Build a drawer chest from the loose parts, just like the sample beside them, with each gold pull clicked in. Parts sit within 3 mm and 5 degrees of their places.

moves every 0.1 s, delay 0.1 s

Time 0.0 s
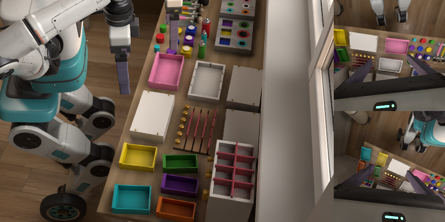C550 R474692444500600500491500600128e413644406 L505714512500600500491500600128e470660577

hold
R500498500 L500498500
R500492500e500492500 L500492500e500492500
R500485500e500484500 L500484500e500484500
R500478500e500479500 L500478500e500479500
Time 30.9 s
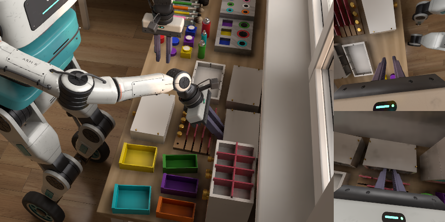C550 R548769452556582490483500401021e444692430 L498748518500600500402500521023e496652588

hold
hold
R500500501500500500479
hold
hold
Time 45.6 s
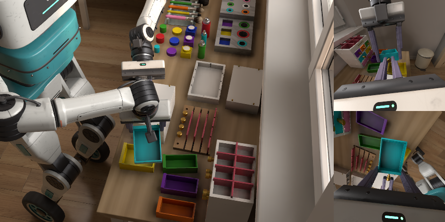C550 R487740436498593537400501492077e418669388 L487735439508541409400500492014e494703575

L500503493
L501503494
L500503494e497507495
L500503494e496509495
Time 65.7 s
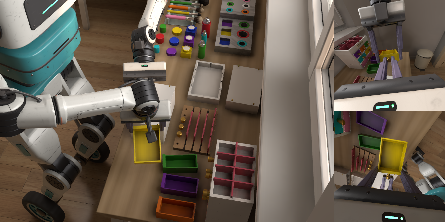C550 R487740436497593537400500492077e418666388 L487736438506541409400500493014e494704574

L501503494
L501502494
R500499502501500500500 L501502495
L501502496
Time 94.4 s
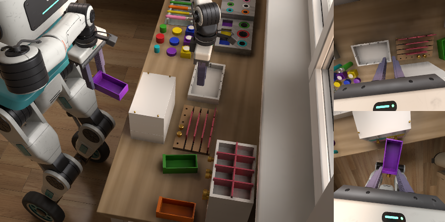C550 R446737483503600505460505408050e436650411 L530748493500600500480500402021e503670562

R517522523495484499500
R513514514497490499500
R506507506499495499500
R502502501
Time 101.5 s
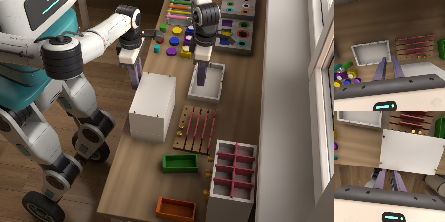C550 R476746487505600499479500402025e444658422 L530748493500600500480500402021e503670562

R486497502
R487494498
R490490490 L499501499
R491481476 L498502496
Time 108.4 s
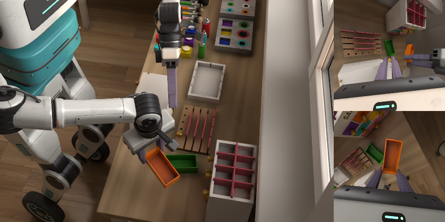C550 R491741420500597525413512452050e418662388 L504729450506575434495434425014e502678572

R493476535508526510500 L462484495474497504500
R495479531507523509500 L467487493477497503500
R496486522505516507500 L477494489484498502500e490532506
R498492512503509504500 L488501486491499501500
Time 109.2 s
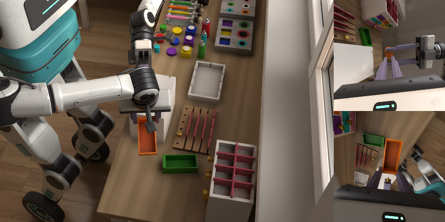C550 R488730436497593537400500493050e418658389 L487724443506542409504409458014e496697578

hold
L500500500
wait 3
L500501498
L500502497
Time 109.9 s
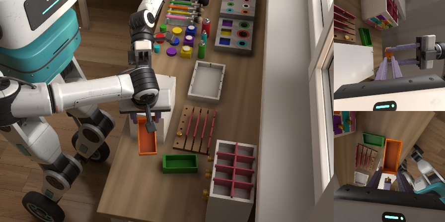C550 R488730436497593537400500493050e418658389 L487724443506542410503409458014e496697578

L500503494
L500504492501500500500
L501504491
L501503492
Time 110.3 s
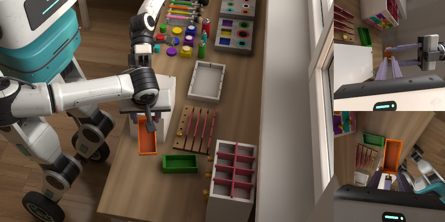C550 R488730436497593537400500493050e418658389 L487725440506543410503410457014e496698574

L500503493
L500503494
L500503494
L501503494
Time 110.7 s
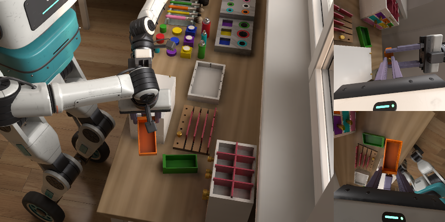C550 R488730436497593537400500493050e418658389 L487727437506543410503410457014e496699572

L501502494
hold
hold
L500501499
L500500502e501497501
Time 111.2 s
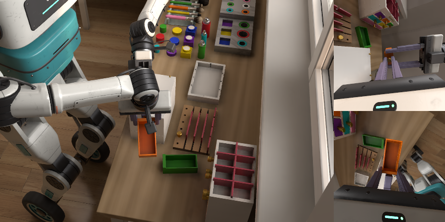C550 R488730435498593536400500493050e418658389 L487727436506543410503410457014e496700571

L500499504e501496503
L500499503e501497503
L500499502
hold
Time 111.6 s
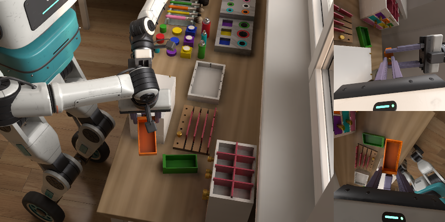C550 R488730436497593537400500493050e418658389 L487726437507543410503410457014e497698572

hold
hold
hold
hold
L500500501500500500510
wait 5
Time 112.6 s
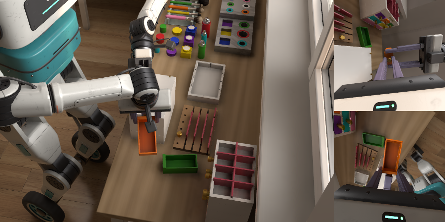C550 R488730436497593537400500493050e418658389 L487726438507543410503410457024e497698572

L499499501
L499498503
L500496507
L500494513
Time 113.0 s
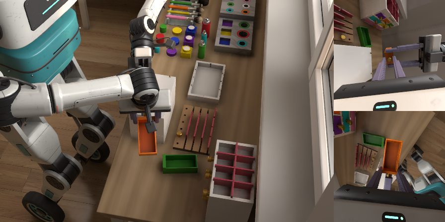C550 R488730436497593537400500493050e418658389 L487725439507543410504410457024e496698574

R498499501500499500500 L505495519503500499500
R495497503499497499500 L512500522509501498500e507469513
R488494508498493497500 L523507526517503498500e511452508
R477489515496488495500 L535513531525504497500
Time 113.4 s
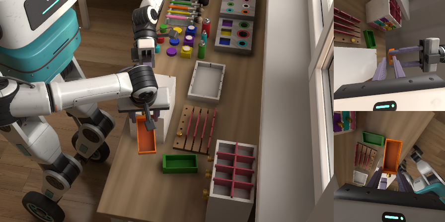C550 R485728438497593536401502487050e416657388 L492726449506555417501416445024e499686579

R468485521495483493500 L543517537531505496500
R462482525494479492500 L545520540534506496500
R460484527493476492500 L545524541535507498500
R460489528493476493500 L543529542535508499500
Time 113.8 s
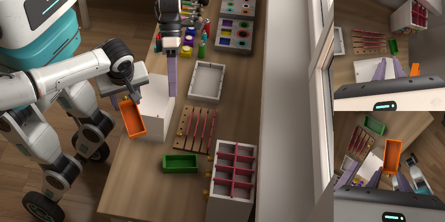C550 R469722448500597526410512458050e409651385 L512734466504587451491452413024e502670573

R461498529493476494500e498486503 L539531542534508499500
R464509529493477495500 L534530539531507499500
R466518530493477495500 L526524531524506500500
R466523530493477496500 L516516519515504500500
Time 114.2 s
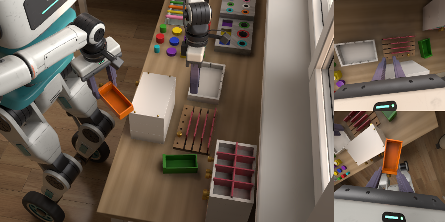C550 R453725460502599515432513428050e411646388 L527746482500600493481493402024e503668558

R472525530492476496500 L508508510508502499500
R484528529492476497500
R497531527493477498500
R509532523493479498500
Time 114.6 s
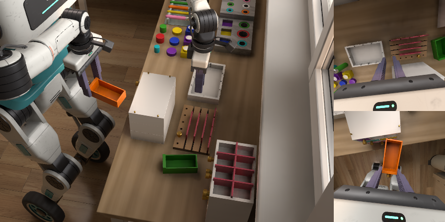C550 R445737473503600504463505407050e427647400 L529748485500600500479500402024e503668555

R514527517495483498500e529509531 L500501499
R511517510497490499500
R506507505499495499500
R502502502
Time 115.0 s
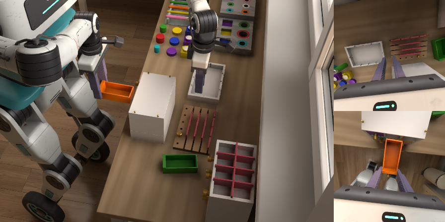C550 R449745478505600499480500402050e436650410 L529748485500600500479500402024e503669555

hold
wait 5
R501500499
R502501499
R504502499
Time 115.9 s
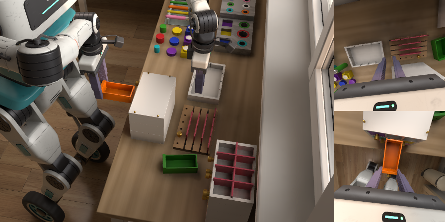C550 R450746478505600499480500402050e436651409 L529748485500600500479500402024e503669555

R507503499
R510502498
R512501497
R516500496
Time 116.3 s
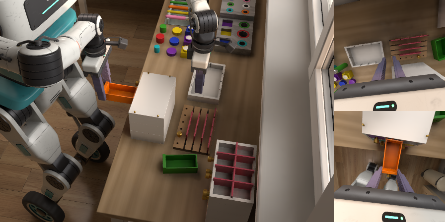C550 R453746477505600499480500402050e436652409 L529748485500600500479500402024e503669555

R520500496
R524500495
R526500495
R526500494
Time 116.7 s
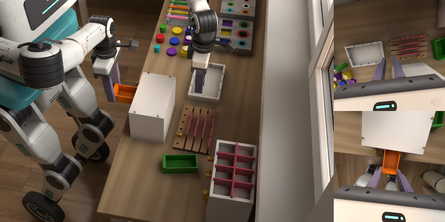C550 R463747475505600499480500402050e436654409 L529748485500600500479500402024e503669555

R525500495
R520500496
R514501497
R509501498
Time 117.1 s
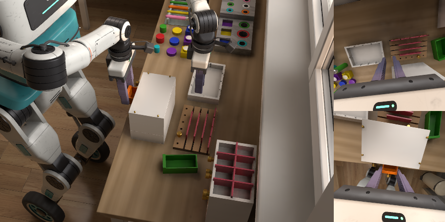C550 R472747474505600499480500402050e438655410 L529748485500600500479500402024e503669555

R504500499
hold
hold
hold
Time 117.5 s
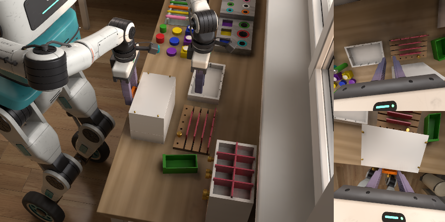C550 R474747473505600499480500402050e438655411 L529748485500600500479500402024e503669555

R501500500
hold
R500500500
hold
hold
R500500500500500500510
R500500500500500500508
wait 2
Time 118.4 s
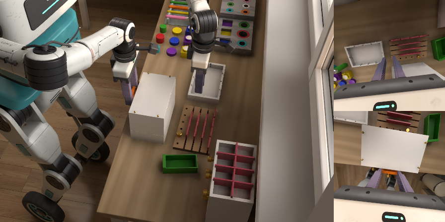C550 R474747473505600499480500402050e438656411 L529748485500600500479500402024e503669555

hold
hold
hold
R498500500
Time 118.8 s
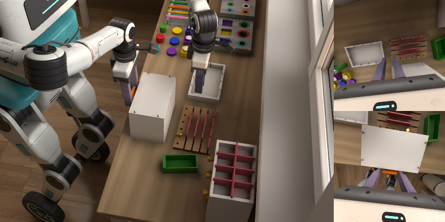C550 R474747473505600499480500402058e438655411 L529748485500600500479500402024e503669555

R496499501
R491499502
R487499503
R489499502
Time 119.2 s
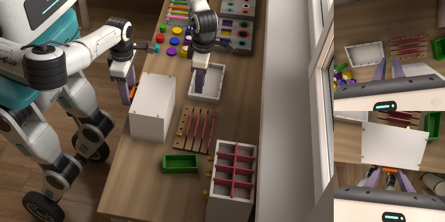C550 R470747474505600499480500402058e437655410 L529748485500600500479500402024e503669555

R494500501
R497500501
hold
R500500500
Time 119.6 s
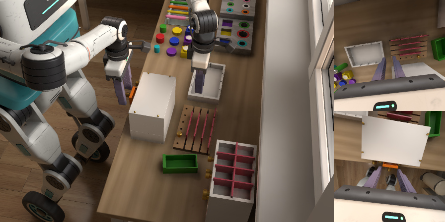C550 R469747474505600499480500402058e437654410 L529748485500600500479500402024e503669555

R500500500500500500467
hold
hold
hold
hold
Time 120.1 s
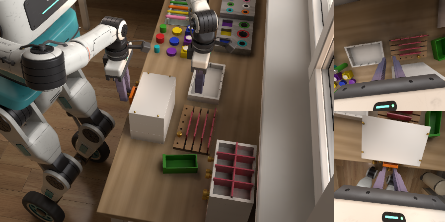C550 R469747474505600499480500402025e437654410 L529748485500600500479500402024e503669555

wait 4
R501500500
R504500499
R508500498
R511500497
R511500498
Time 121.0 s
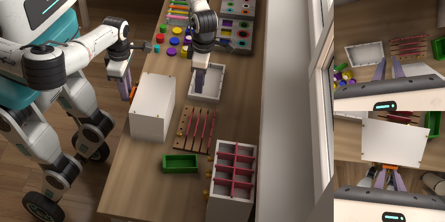C550 R471747474505600499480500402025e437655410 L529748485500600500479500402024e503669555

R510500498
R506500499
R503500499
hold
